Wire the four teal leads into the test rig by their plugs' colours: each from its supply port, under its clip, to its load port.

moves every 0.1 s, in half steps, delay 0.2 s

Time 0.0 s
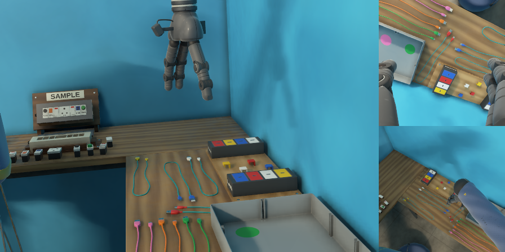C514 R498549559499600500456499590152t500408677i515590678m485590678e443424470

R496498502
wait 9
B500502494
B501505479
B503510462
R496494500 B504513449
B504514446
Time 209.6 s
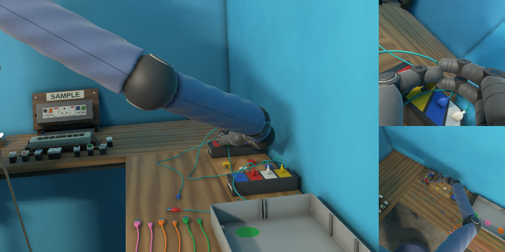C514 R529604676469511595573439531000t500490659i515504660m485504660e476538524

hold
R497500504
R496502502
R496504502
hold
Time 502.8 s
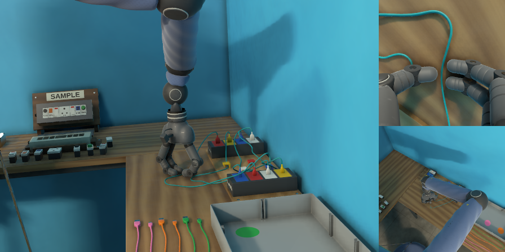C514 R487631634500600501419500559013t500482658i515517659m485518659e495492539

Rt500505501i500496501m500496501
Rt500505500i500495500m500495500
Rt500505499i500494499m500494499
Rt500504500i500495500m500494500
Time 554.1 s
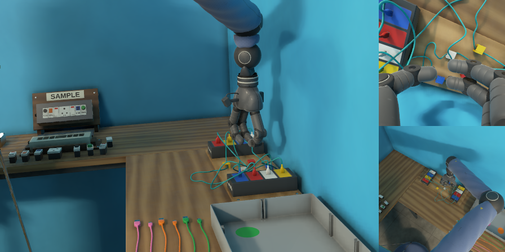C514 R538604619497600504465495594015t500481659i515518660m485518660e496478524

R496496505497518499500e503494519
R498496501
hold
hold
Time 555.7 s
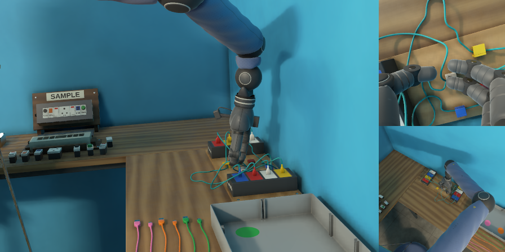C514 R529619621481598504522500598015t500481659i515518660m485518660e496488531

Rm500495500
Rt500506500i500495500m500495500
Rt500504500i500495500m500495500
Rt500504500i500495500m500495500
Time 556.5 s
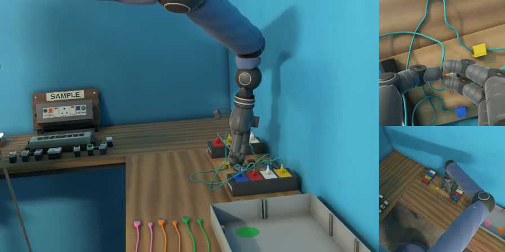C514 R529619620482598504522500598000t500489659i515510661m485510661e496488531

Rt500505499
Rt500503498i500497499m500498499
Rt500505496i500496497m500496497
Ri500495497m500496498
Rm500496498
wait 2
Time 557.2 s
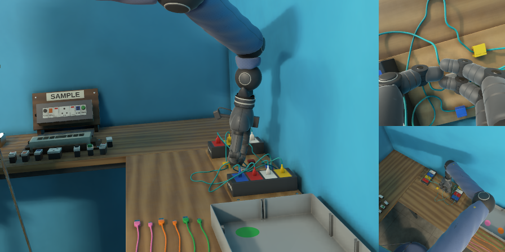C514 R529619620482598504522500598000t500491660i515506661m485505661e496488531

R496496506500496500500
R492496511501488502500
R489494519501480502500
R487494522499474503500
R484494526499470503500
R486496525499468503500
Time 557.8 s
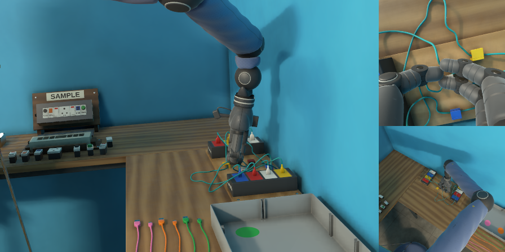C514 R528619622480598503514500599000t500491660i515506661m485505661e496487534

R490496521499468503500e500488552
R492498520499468503500e499488555
R494498519499470503500e498492557
R493500517499472503500
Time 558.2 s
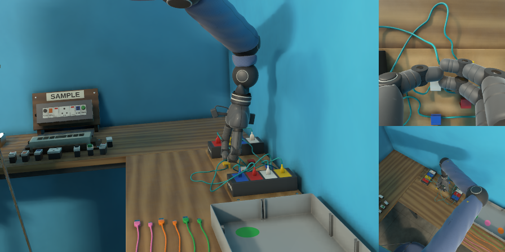C514 R525619626478598499494500600000t500491660i515506661m485505661e496485543

R493500513499478503500
R495500507498486501500
hold
R496498502500498500500
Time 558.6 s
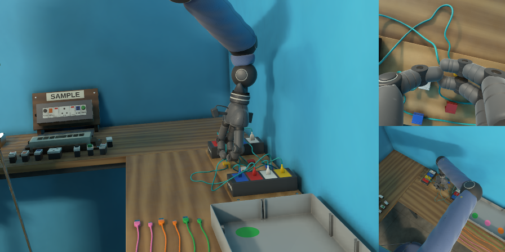C514 R524619630477597493471500596000t500491660i515506661m485505660e496483552

hold
hold
R498496501499498498500
R499498503499494498500
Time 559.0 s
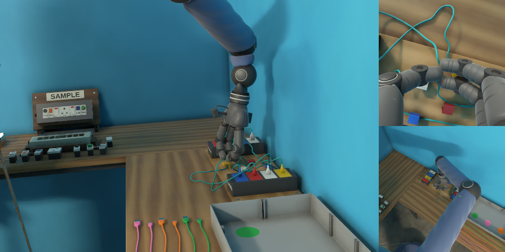C514 R524619630477597492468500595000t500491660i515506661m485505660e496483553

R502498504497488499500
R503498505496484500500
R504498507496484500500
R503500505497484499500
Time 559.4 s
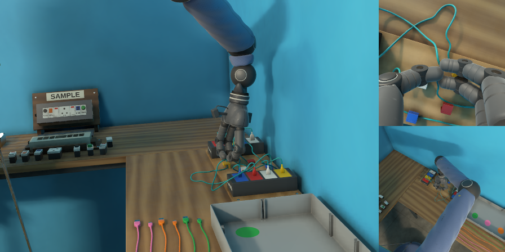C514 R525619630478597491464501593000t500491660i515506661m485505660e496482555

R504500503497484499500
R503498505497482499500
R503498505497484499500
R502500504497486499500
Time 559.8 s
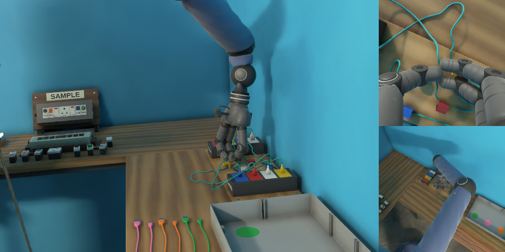C514 R526620631479597486453503588000t500491660i515506661m485505660e495482561

R500500504497488499500
R497498504497492499500
R498498501
hold
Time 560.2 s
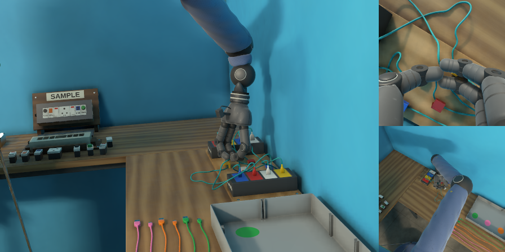C514 R527620632481597482444504583000t500491660i515506661m485505660e494481566

hold
hold
hold
hold
hold
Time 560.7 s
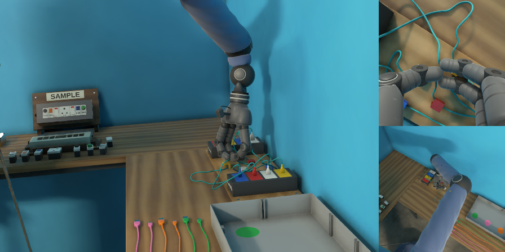C514 R527620632482596481443505582000t500491660i515506661m485505660e494481567

hold
R498492501502500499500
R498488501504500500500
R501482502506502499500
R504478503506502499500
R503474505506504499500
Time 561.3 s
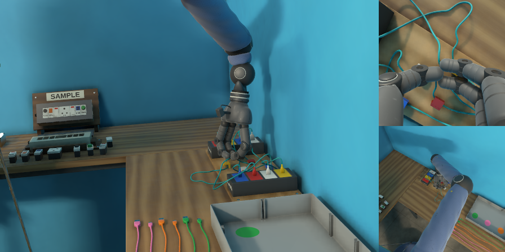C514 R527619632482597483443504582000t500491660i515506661m485505660e494480565

R500474504506508499500
R496476505504512498500
R493480504502516499500
R487486505500520500500
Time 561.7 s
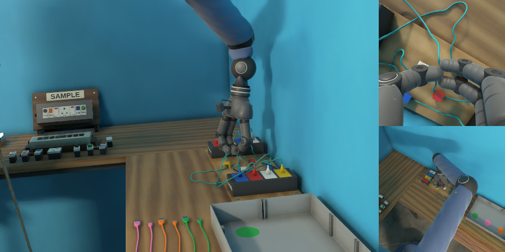C514 R528615633482598488446501584000t500491660i515506661m485505660e496478560

R480494506499522503500
R481496507499516503500e499508503
R489498505499510503500
R495498503
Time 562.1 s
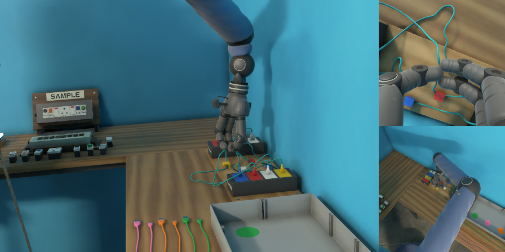C514 R525613634480598491459500591000t500491660i515506661m485505660e496478556

hold
hold
R495498503500504500500
R492500506500508500500
R488504508500512500500
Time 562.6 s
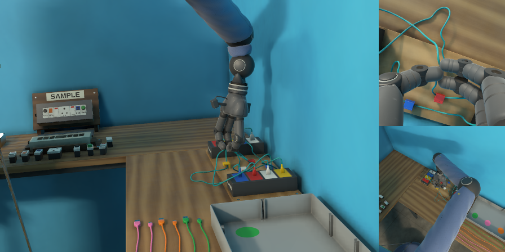C514 R525613634479597491462500592000t500491660i515506661m485505660e496478556

R488506511500516500500
R488506511500518500500
R488506511499520503500
R488506511499520503500
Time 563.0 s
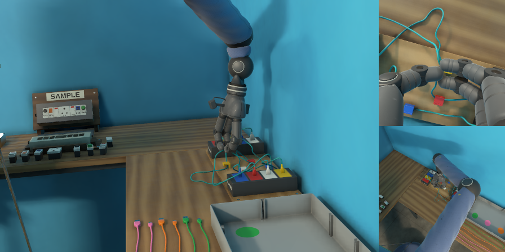C514 R523614636478597493470500595000t500491660i515506661m485505660e496480555

R489506514501518502500
R489504514501518502500
R490506512499518503500
R493504508500514500500
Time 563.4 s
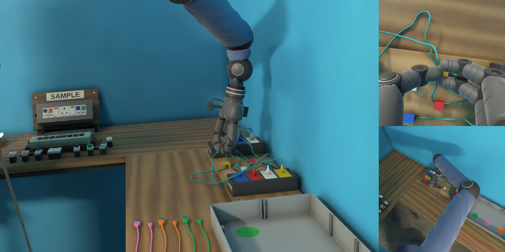C514 R521615638476597496484500599000t500491660i515506661m485505660e496484554

R495500507500508500500
R496498505
hold
hold
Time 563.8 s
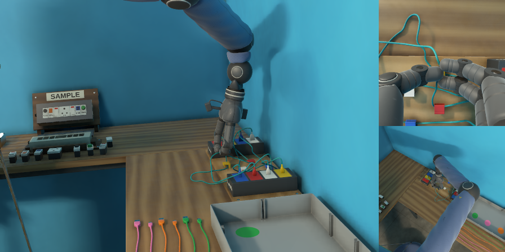C514 R520617640474597498494500600000t500491660i515506661m485505660e495487554

hold
R496496500
R494496501
R492498502
R492498502
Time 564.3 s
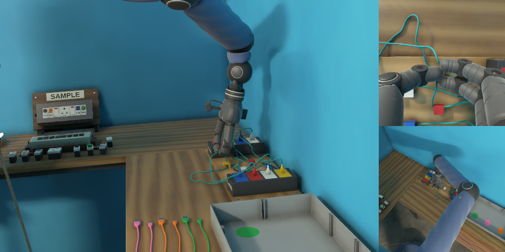C514 R520617640474597498494500600000t500491660i515506661m485505660e495487554

R492498502
hold
hold
hold
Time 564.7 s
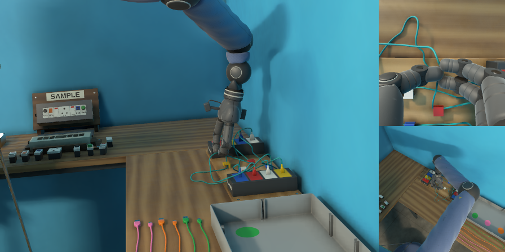C514 R519617640474597498494500600000t500491660i515506661m485505660e495487554

R500498500
R504498495501498497500
R510500493500496496500
R515500490500494496500
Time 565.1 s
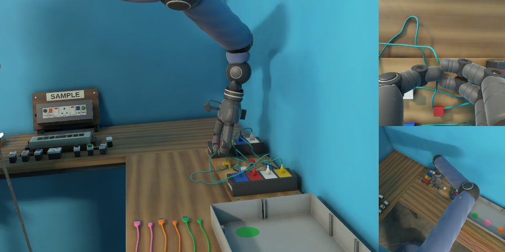C514 R519617640474597499494500600000t500491660i515506661m485505660e495487554

R517500489500494496500
R516500487500494496500
R512502485500492496500
R510502484501492497500e502496504
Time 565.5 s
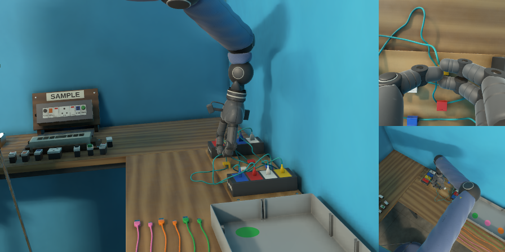C514 R523618638477597498490500599000t500491660i515506661m485505660e495486553

R509504482499492498500
R508502485499494498500
R503502489499496498500
R503500492499496498500
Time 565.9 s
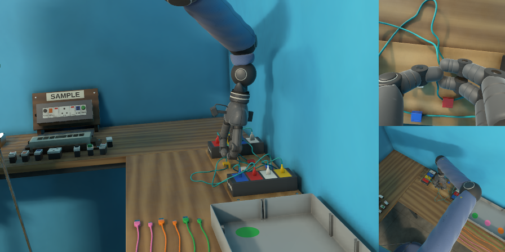C514 R526619634479598496484500599000t500491660i515506661m485505660e496485552

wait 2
R496498502
hold
Ri500496498
Rt500500498i500501499m500503499
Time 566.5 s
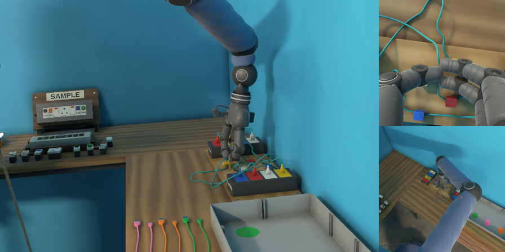C514 R527620632480598496482500598000t500491660i515506661m485505660e496484551

Rt500491499i500511499m500512500
Rt500485499i500517499m500518500
Rt500485500i500516500
Rt500491500m500510500
Ri500504500m500504500
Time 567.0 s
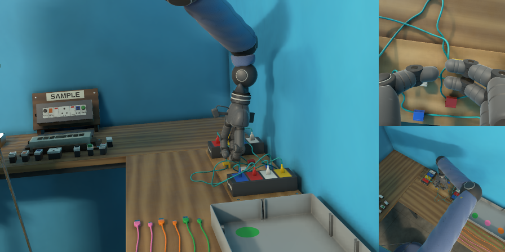C514 R527620632480598496482500598008t500484659i515514660m485514660e496485551

hold
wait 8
R498496501
R498488501
R496476502
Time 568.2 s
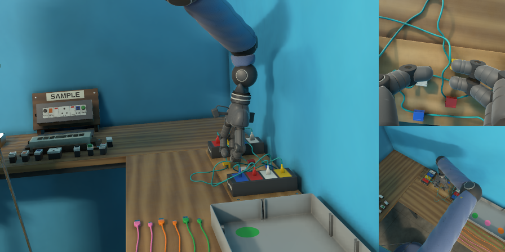C514 R527620633480598496482500598026t500475659i515524660m485523660e496485551

R494460501
R490446498
R479436499
R468434499e504448482
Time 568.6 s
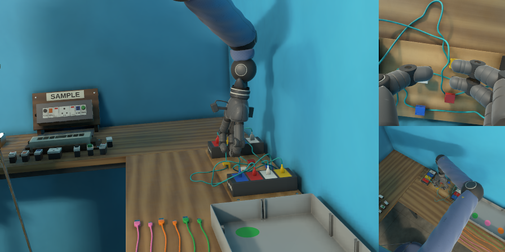C514 R526614632480598496482500598026t500475659i515524660m485523660e496482550

R459444499e504444487
R461456498e502458486
R474478498e499484494
R491486500501500502500
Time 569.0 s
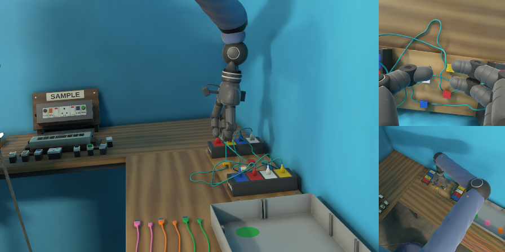C514 R520602632481598496482500598026t500475659i515524660m485523660e498471545

hold
hold
R497500504502494499500t500497500i500503500m500503500
R496502502503484501500t500489501i500512501m500512501
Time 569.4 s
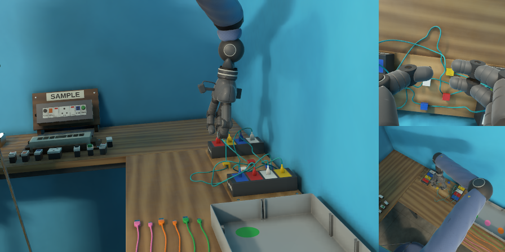C514 R517600631480598496482500598026t500475659i515524660m485523660e498469543

R495506503504472500500t500486507i500519513m500520513
R496510505506464499500t500482516i500517516m500518516
R496512505508462498500t500488514
R495512503508460498500i500504505m500504505
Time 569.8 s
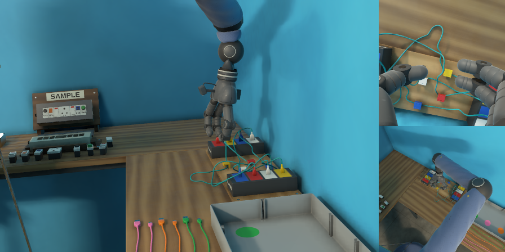C514 R517601632480598496467497594052t500463663i515538668m485538668e498468544

R495512503508460498500e503494514
R495512503506460499500i500501501
R496510505506460499500
R496510505506460499500t500499500
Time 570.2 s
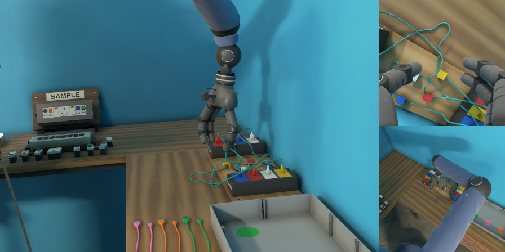C514 R517605632482598496441493581069t500454675i515545676m485546676e498467545

R496510505508460498500
R495512503508462498500
R495512503506462499500
R496510505504464500500e498494519
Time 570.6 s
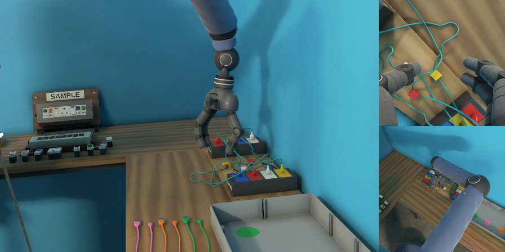C514 R516608633484599496420489559070t500453675i515546677m485546676e498466548

R496506505504474498500e502494517
R496502502502484499500
hold
R496504500500498500500
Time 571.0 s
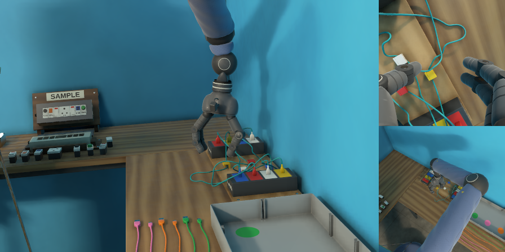C514 R516611633485599496409488541070t500453675i515546677m485546676e497464550

hold
hold
R500520500
R504544498
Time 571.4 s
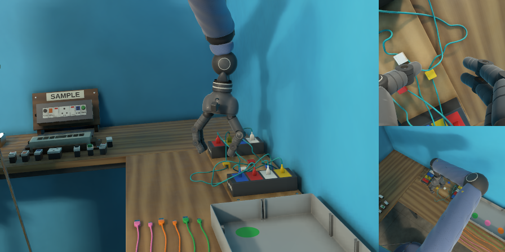C514 R516610633485599496408488538070t500453675i515546677m485546676e497464550

R503550496
R502540499
R498528501
R498518501
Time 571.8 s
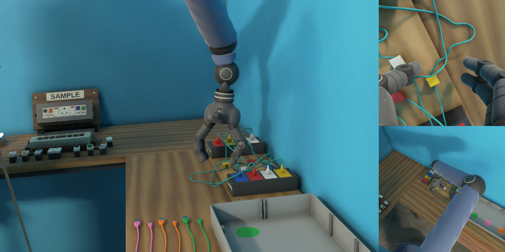C514 R517619633485599496408488538070t500453675i515546677m485546676e497469552

R498506501
hold
hold
hold
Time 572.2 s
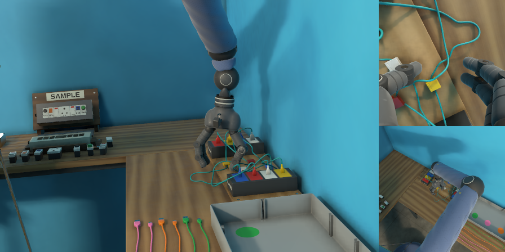C514 R517622633486599496408489538070t500454675i515546677m485546676e497472553

R502500504
R506498508t500498501
R509496509
R509496509
R510498506
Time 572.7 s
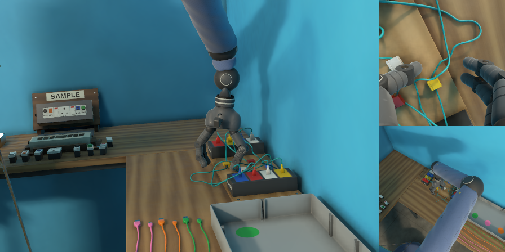C514 R518622633486599496408489538069t500454675i515546677m485546676e497472554

R509498504
R504498503
R501498502
hold
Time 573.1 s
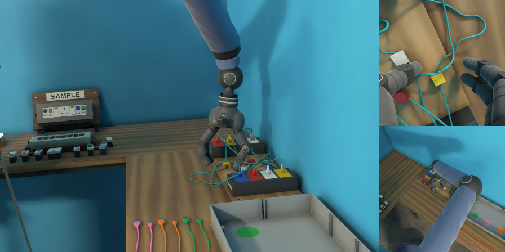C514 R520622635486599496408488538070t500453675i515546677m485546676e497473555

hold
R504498503
R511498503t500499500
R513498503
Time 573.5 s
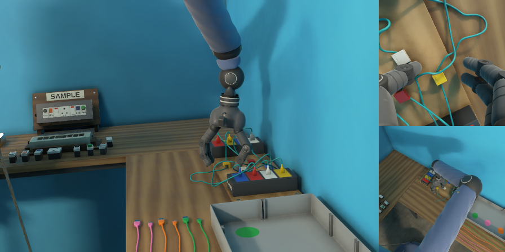C514 R521622635486599496408488538070t500453676i515546677m485546676e497473555

R511498503e497502515
R511498503
R513498503
R512498501t500500499
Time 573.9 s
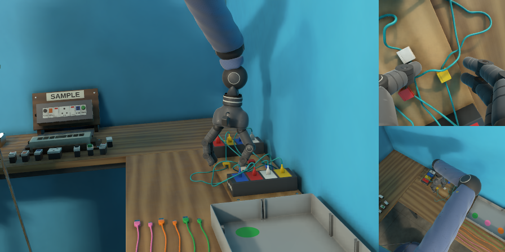C514 R524622635486599496408488538070t500453675i515546677m485546676e496473557

R510498502t500499500
R505498502
hold
hold
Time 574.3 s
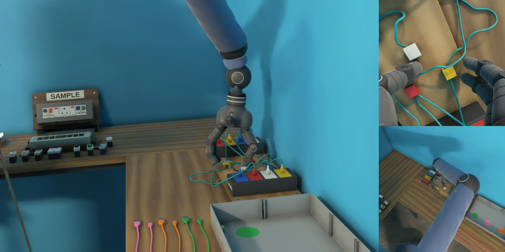C514 R526622636485599496408488538070t500454675i515546677m485546676e496473559

hold
R490498498
R481496498
R477496498
R476496497
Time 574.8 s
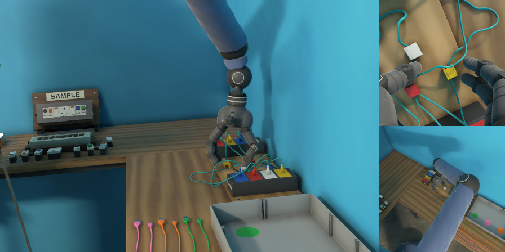C514 R526622636485599496408488538070t500453675i515546677m485546676e496473558

R474496498
R474494498
R481494498
hold
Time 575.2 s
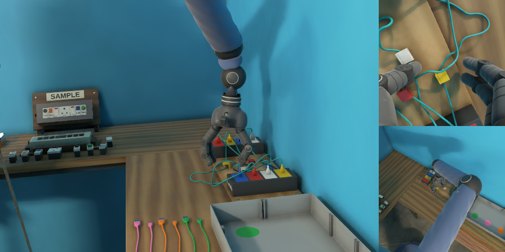C514 R522622635486599496408488538071t500453675i515546677m485546676e497472556

hold
hold
R489488497
R480476492
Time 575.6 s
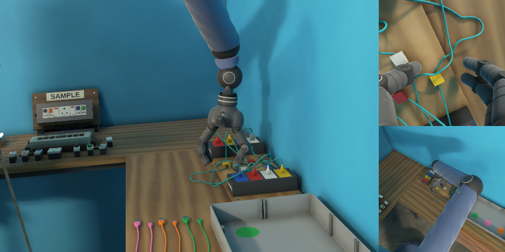C514 R520621634486599496408488538071t500453675i515546677m485546676e497472555

R482460491
R485448497e501466488
R482436500
R477430498
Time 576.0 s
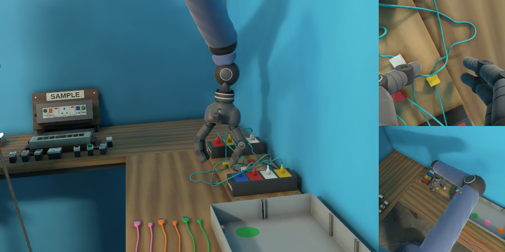C514 R517617633486599496408488538071t500453675i515546677m485546676e497469551

R465428498500506500500
R456428498497516499500
R452440498496526497500e500472473
R453458497496532497500e499484480
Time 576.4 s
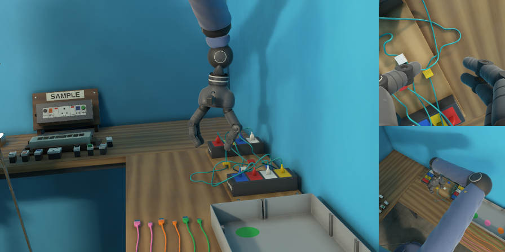C514 R512603632486599497409489539071t500453675i515546677m485546676e498459546

R454470499496534497500
R457472500496534497500
R456476498495536498500
R456472498494536496500
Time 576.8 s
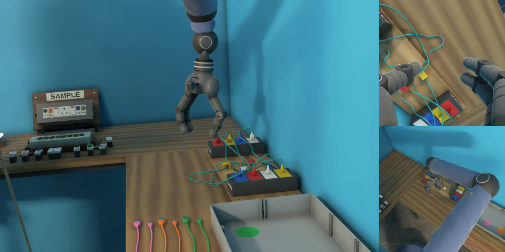C514 R503593632488599497419492558071t500453675i515546677m485546676e498454540

R454472499495534496500
R454472499495534496500
R456472498496536497500
R459476499496532497500e499494494
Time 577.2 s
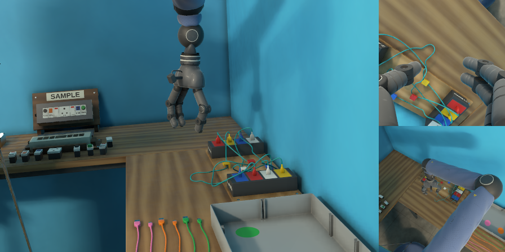C514 R494588631491600497437497577071t500453675i515546677m485546676e498454536

R473484500496520497500
hold
hold
R498498501501500502500
